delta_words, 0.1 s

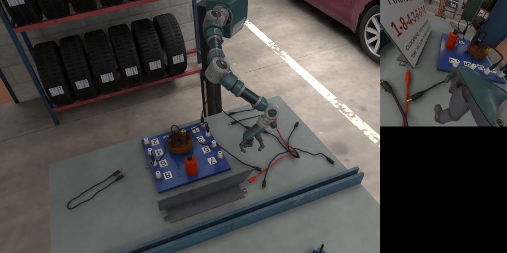R 194 1232 1119, 3 95 -32, -100 1 -7, 39, tips 15 9 116, 15 84 117, 6 43 74, -10 40 66, -21 39 59. Base. Camera 1283, -6 68 73, 100 9 0

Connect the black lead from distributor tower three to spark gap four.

R right 1 down 4 near 5 tipaway 0 open 1t500500500i500500500m500500500r500500500l500500499 B503498500
